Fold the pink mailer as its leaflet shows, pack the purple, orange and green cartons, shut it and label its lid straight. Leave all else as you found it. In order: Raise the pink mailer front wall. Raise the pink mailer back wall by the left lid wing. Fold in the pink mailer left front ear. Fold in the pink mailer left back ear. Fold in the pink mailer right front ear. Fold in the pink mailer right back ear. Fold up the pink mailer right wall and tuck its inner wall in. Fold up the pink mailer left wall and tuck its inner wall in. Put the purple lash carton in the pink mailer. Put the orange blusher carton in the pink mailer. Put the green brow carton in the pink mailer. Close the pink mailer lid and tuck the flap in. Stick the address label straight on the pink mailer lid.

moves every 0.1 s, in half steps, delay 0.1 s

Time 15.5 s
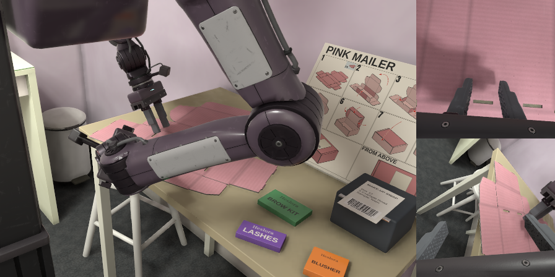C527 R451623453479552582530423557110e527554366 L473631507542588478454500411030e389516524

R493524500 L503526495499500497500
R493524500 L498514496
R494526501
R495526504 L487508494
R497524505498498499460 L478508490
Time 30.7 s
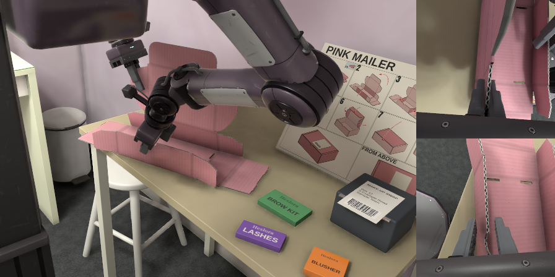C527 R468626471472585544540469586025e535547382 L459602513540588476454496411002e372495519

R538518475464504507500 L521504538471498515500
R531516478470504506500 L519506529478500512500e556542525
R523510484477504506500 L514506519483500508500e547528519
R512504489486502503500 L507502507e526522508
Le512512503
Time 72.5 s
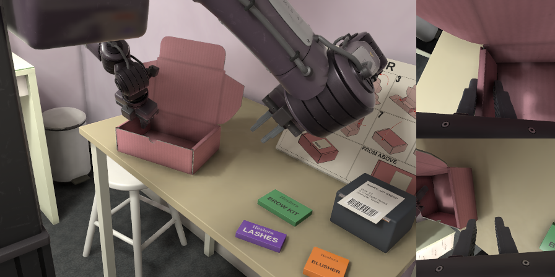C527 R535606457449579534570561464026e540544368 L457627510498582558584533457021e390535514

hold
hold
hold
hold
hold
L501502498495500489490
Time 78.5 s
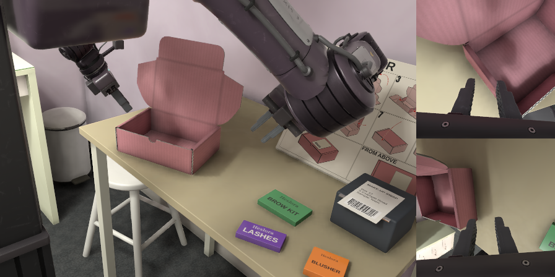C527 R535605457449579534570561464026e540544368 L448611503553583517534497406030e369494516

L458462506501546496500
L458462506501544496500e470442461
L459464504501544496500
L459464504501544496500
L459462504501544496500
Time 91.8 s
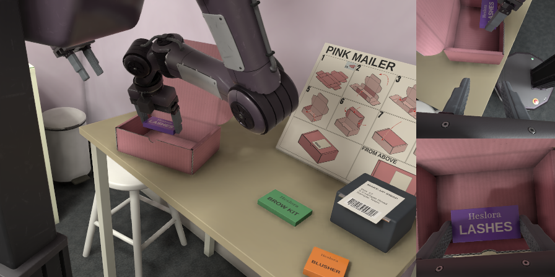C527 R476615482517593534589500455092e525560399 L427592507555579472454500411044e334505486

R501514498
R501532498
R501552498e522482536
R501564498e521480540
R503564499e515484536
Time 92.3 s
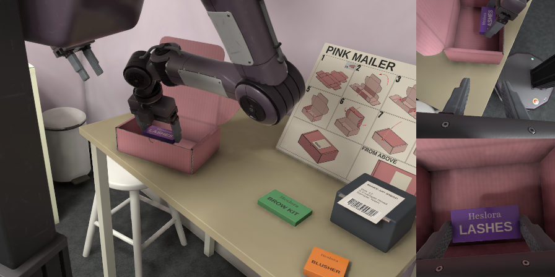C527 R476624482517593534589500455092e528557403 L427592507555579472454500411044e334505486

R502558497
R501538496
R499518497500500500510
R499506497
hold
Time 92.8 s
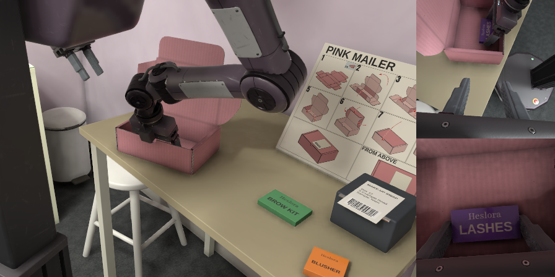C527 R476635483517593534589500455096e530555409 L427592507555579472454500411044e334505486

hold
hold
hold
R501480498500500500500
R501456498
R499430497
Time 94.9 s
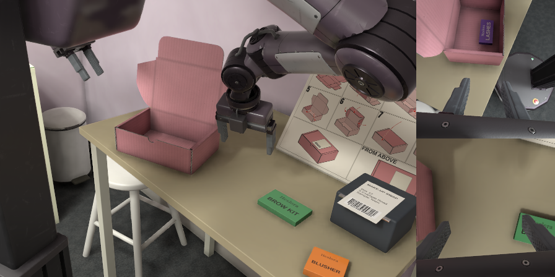C527 R530609447517593533589500454099e551526357 L427592507555579472454500411044e334505486

R551502404501502498497
R546500405501502498500
R547500404500502500497e524372573
R549500403500502500500e508410558
R550500402501504498497e502438544
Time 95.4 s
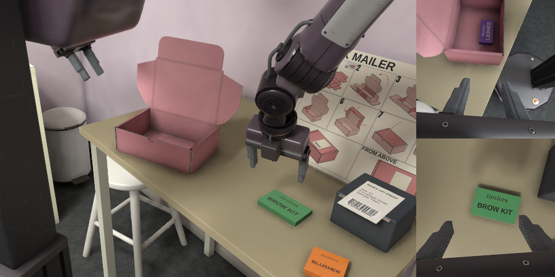C527 R543609421517593533588501453093e564483367 L427592507555579472454500411044e334505486

R548500398
R547500399501502498500
R549502400501502498500
R546516405501504498500
R540532414
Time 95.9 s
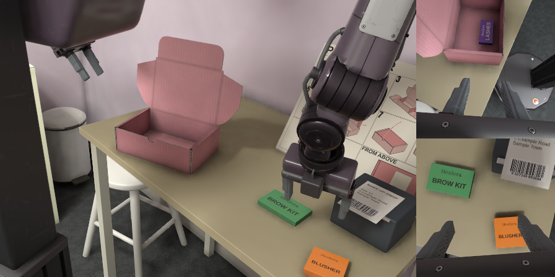C527 R557611392519593533587500451090e564474374 L427592507555579472454500411044e334505486

R525546440500502500500
R511552469
R502534489
R498510499
hold
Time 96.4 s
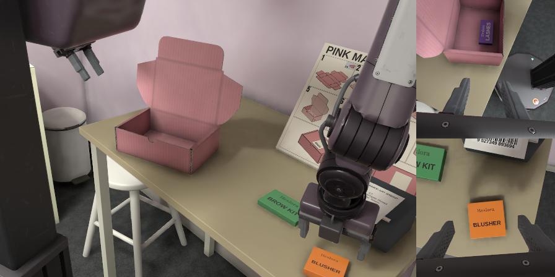C527 R561621383519593533587500450090e563483367 L427592507555579472454500411044e334505486

hold
hold
hold
hold
R497498498
hold
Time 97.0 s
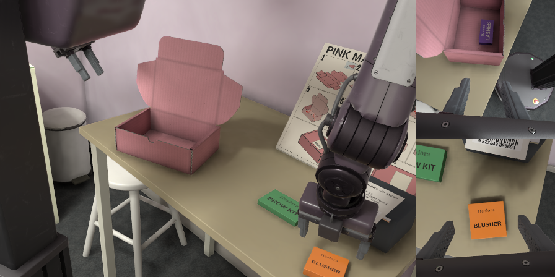C527 R561620384519593533586500450090e563483367 L427592507555579472454500411044e334505486

hold
hold
R501522498500500500497
R503548499500498500500
R501560498
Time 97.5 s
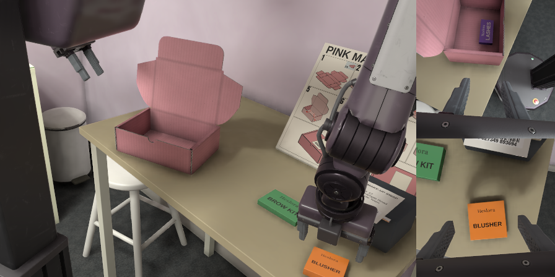C527 R561625384519593533587500450090e563487363 L427592507555579472454500411044e334505486

R501560498
R499544497
R498524499498500499497
R499510502
R498502499500500500497
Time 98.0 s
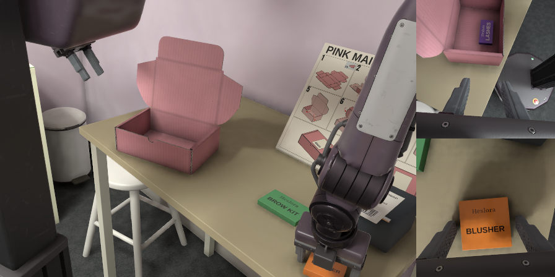C527 R561636384519593533587500451084e560497357 L427592507555579472454500411044e334505486

R498500499
R498500499500500500497
hold
R498500499500500500497
hold
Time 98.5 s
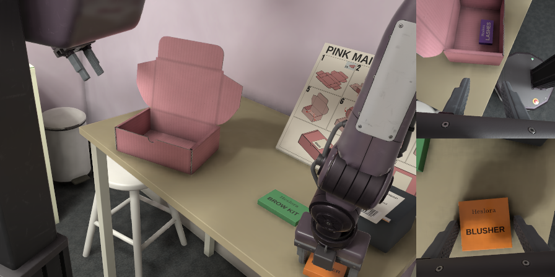C527 R562636384519593532587500451075e560497357 L427592507555579472454500411044e334505486

R498500499500500500497
hold
R498500499500500500497
hold
R498500499500500500497
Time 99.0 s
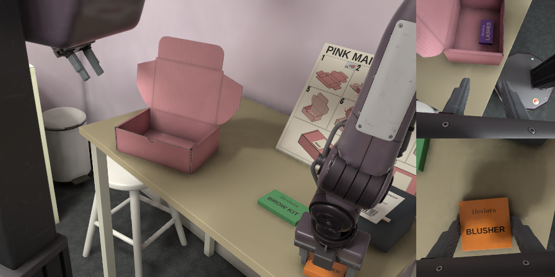C527 R561636384519593532587500451070e560497357 L427592507555579472454500411044e334505486

hold
R498500499500500500497
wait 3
R498484499
R498464499500498500500
R500432500
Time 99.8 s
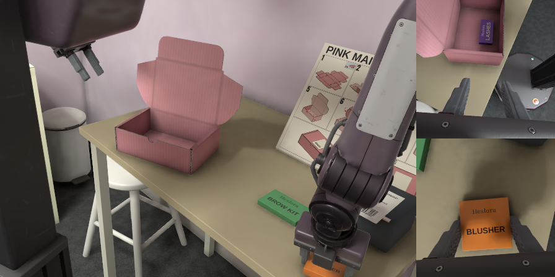C527 R561633384518593532587500451067e561493359 L427592507555579472454500411044e334505486

R498406503
R491400521e514412576
R481410543501498498500e505424573
R471440570
R464468591502498501500
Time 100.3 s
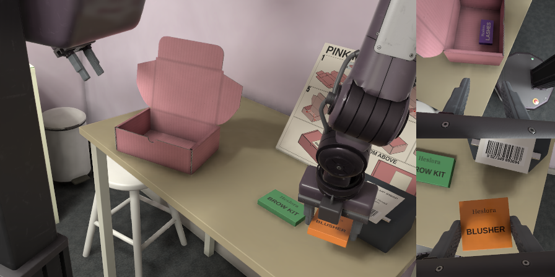C527 R560612388518593532588499452067e564475374 L427592507555579472454500411044e334506486

R460486601
R460496601
R460500601500498500500e504528483
R460500601e505546474
R462498597
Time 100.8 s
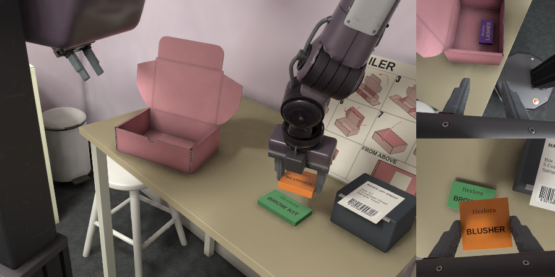C527 R550609415518593533588500453067e564474374 L427592507555579472454500411044e334505486

R464498591500498500500
R471498581
R474496572e457652426
R474496569e455648463
R463500581502498501500
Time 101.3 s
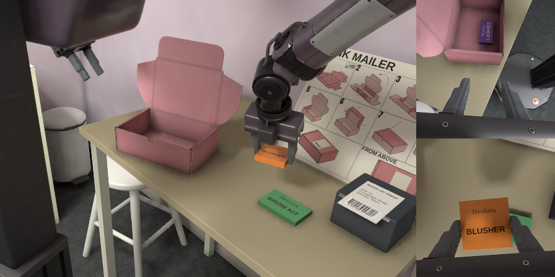C527 R541608442518593533589500454067e557511355 L427592507555579472454500411044e334505486

R454502592
R443502594500498500500
R433500590
R423500584
R417502575
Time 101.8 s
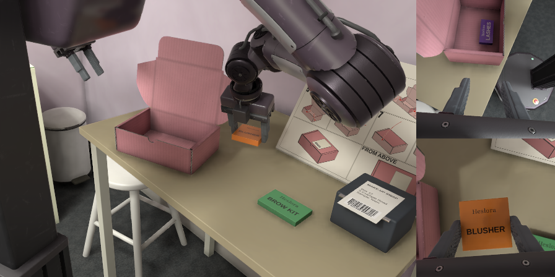C527 R527609467517593534589500455067e541546372 L427592507555579472454500411044e334505486

R413504567
R410504560e447548580
R409504558e453536579
R411504559e456526578
R410504560e457516580
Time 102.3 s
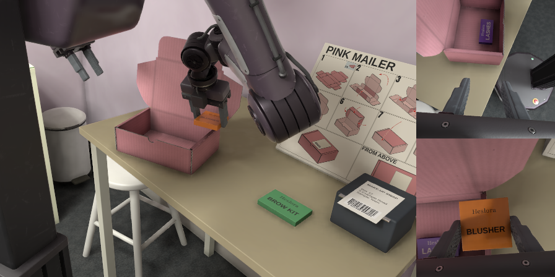C527 R505610483518593533589499455067e530558389 L426592507555579472454500411044e333505486

R411506559e462508580
R427514545e478498569
R452524529e495490552
R478520512501498503500
hold
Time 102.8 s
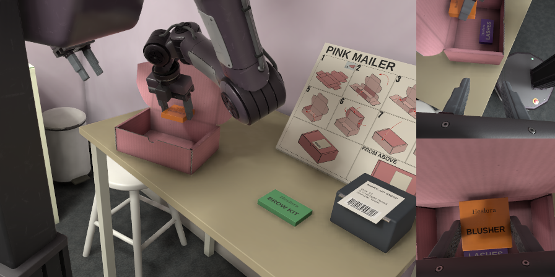C527 R484614498518593533589499455067e522559408 L426592508555579472454500411044e334505486

hold
hold
hold
hold
hold
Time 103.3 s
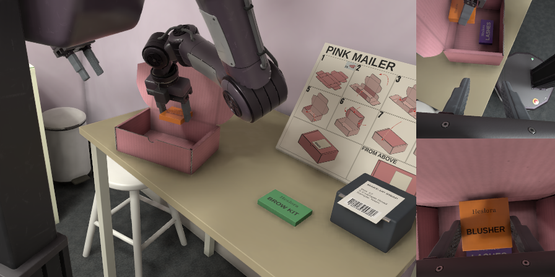C527 R483615498517593534589500455067e522559408 L427592507555579472454500411044e334505486

hold
R504498498
hold
hold
hold
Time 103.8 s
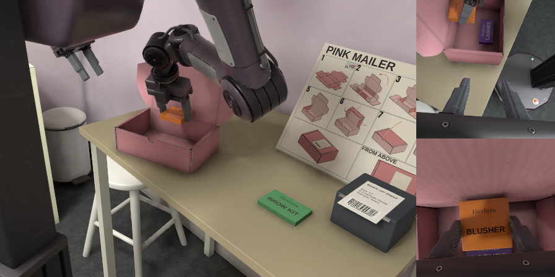C527 R484615498516593534589500455067e522559408 L427592507555579472454500411044e334505486

R498514496
R498532496
R498550496
R498562499
R501566498
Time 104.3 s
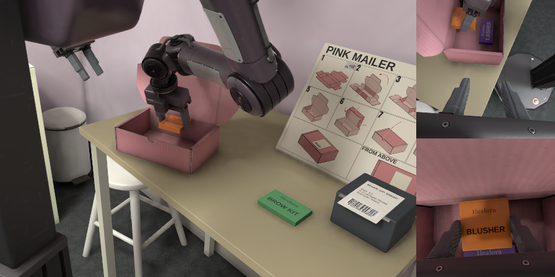C527 R483626498517593533589500455067e526556412 L427592507555579472454500411044e334505486

R502558497
R501538496e501492517
R499518497500500500510
R499506497
hold
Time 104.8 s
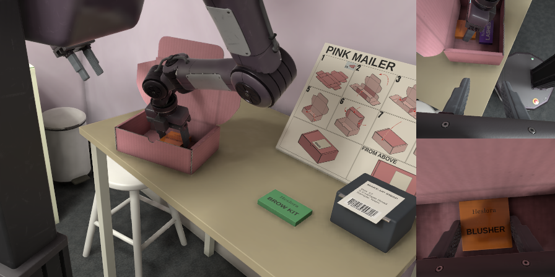C527 R483635498517593533589500455067e527555415 L427592507555579472454500411044e334505486

hold
hold
hold
R501478498
R501456496
R495436489
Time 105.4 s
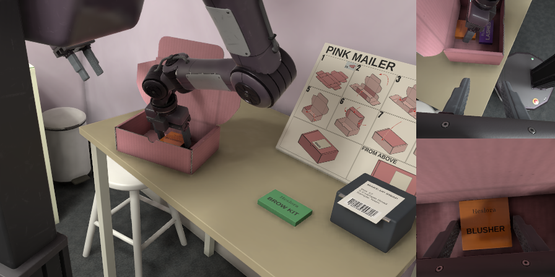C527 R483633498517593533589500455077e527555414 L427592507555579472454500411044e334505486

R492424480
R485416464
R486420448
R521442442
R563468444
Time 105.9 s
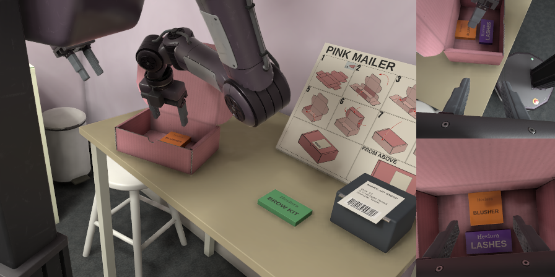C527 R480613491516593533590500455077e522560403 L427592507555579472454500411044e334505486

R589486448
R597496454e535486439
R599498455e542476447
R596498456500502500500e544470445
R594498452e547462443
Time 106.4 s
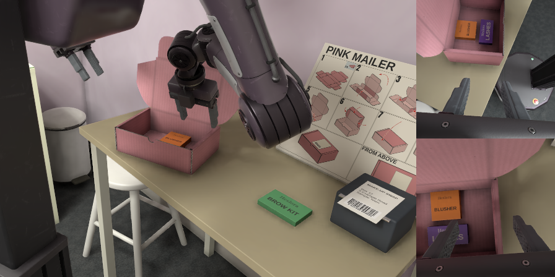C527 R503609478517593534590500455077e529558384 L427592507555579472454500411044e334505486

R593498449e552452443
R590500444
R585500441500496500509
R569500442497478498500
R550502446494460498500
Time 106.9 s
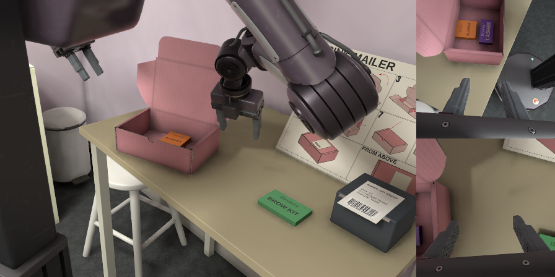C527 R527609464516593534590500456077e543543366 L427592507555579472454500411044e334505486

R540502447494452498500
R535500444494452498500
R531500442492452497500
R531502442491452499500
R530502440493452500500
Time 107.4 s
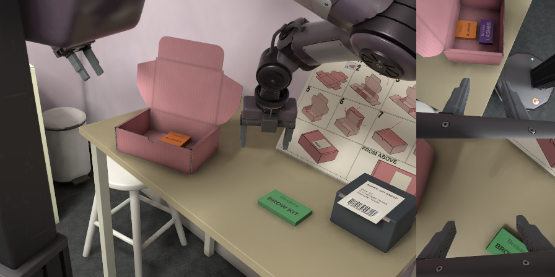C527 R539609447502595531600497502086e557513357 L427592507555579472454500411044e334505486

R530502440494452498500
R528508439494452498500
R526516443493452500500
R523528451491452499500
R516540461492452497500
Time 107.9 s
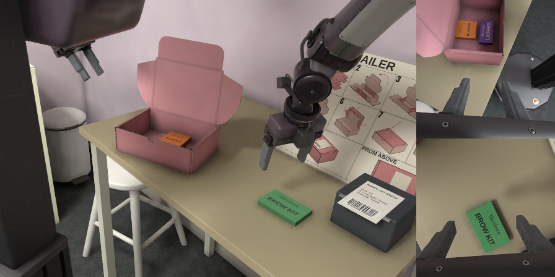C527 R547611433491597524590498543086e561495360 L427592507555579472454500411044e334505486

R509542475494460498500
R503534488496472499500
R498520496498484499500
hold
hold
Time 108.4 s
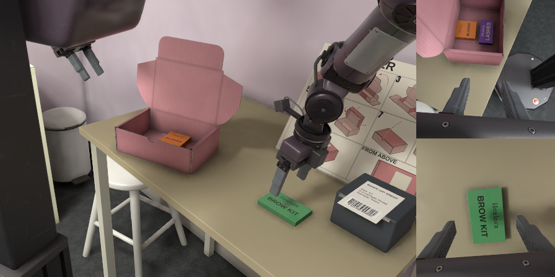C527 R549621428486598515572500569086e558509357 L427592507555579472454500411044e334505486

hold
hold
hold
R501522498500500500497
R504546498
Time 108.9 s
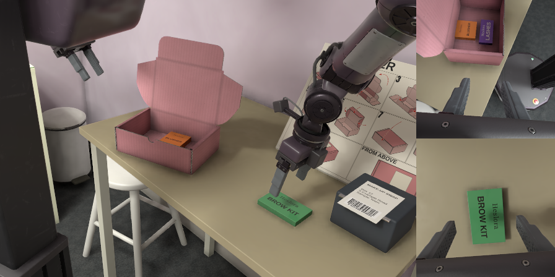C527 R549621428486598515572499569086e558509357 L427592507555579472454500411044e334505486

R501560498
R501560498
R499546497
R499524497500500500497
R498510499
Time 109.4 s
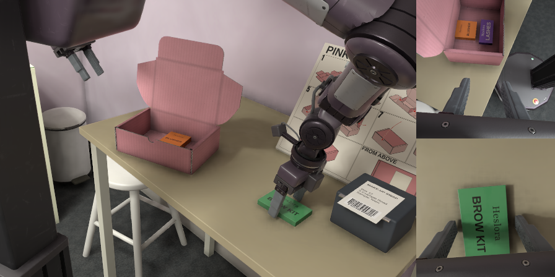C527 R550635428485598515572500569080e553523357 L427592507555579472454500411044e334505486

R500500500500500500497
hold
R499498497501500498497
hold
R498500499500500500497
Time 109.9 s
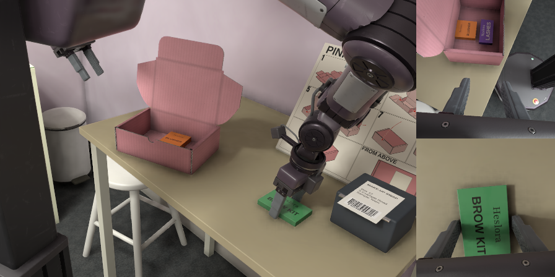C527 R550636428486598515572500569074e552523357 L427592507555579472454500411044e334505486

hold
R498498499500500500497
R499498497
R499498497500500500497
hold
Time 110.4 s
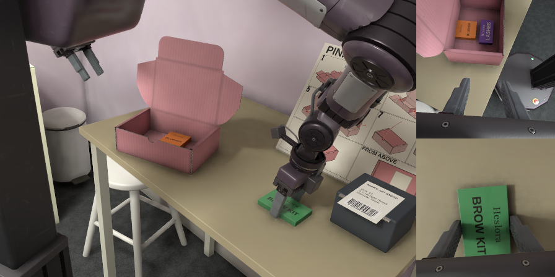C527 R550636428486598515572500569065e552524357 L427592507555579472454500411044e334505486

R500500500500500500497
hold
hold
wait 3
R499486497500514500500
R499468497500528500500
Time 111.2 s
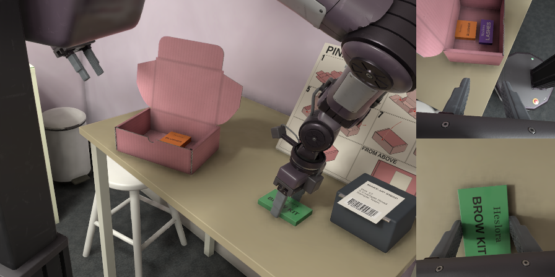C527 R550636428485598515572500569064e552524357 L427592507555579472454500411044e334505486

R499440497501540498500
R498418499501548498500
R495408508500550500500
R486412522499552502500
R473432545499552502500
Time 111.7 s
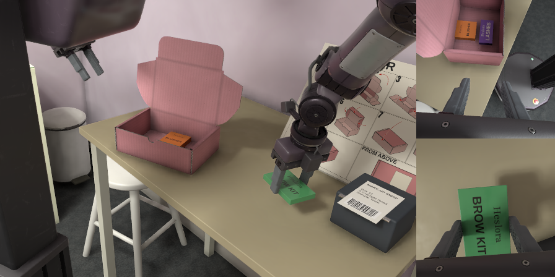C527 R549617430494598520594499533064e560500358 L427592507555579472454500411044e334505486

R464454565500552500500
R458474578502552501500
R453490582502552501500
R449498584500552500500
R444500585500550500500e474598601
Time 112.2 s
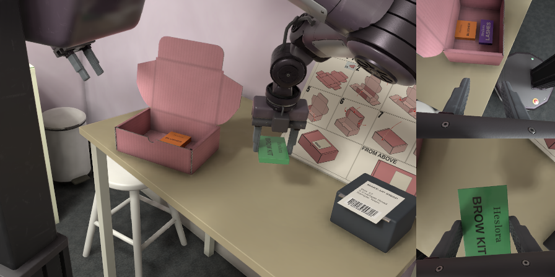C527 R540608446502598521599500489064e553526360 L427592507555579472454500411044e334505486

R439500582500544500500e490560613
R433500576500534500500e495538617
R422500571502520501500e493524615
R415500564e488512612
R409502558e482504610
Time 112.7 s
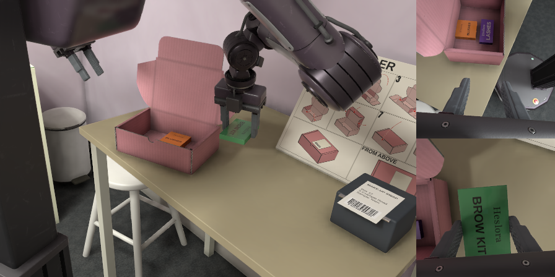C527 R523609469509598519589500455064e548543389 L427592507555579472454500411044e333505486

R407504554500500500500e478494613
R407506551e472488611
R404506552e461490606
R404506552e452488602
R408506549e451478597
